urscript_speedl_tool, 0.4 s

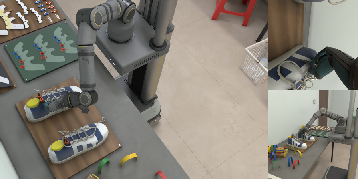R -262 1198 701, -53 61 59, -78 -7 -63, 0, tips 15 35 90, 16 41 91, 5 37 60. Base. Camera 2103, 8 83 55, 100 -9 0

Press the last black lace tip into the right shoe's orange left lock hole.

speedl(in_tool([0.019, 0.009, -0.062, -0.15, 0.97, 0.34]), a=5)
rq_move(255)
set_thumb([-0.002, -0.007, 0.005])
set_index([-0.002, 0.005, 0.005])
set_middle([0.000, 0.000, -0.008])
set_base([0.000, 0.000, 0.000])
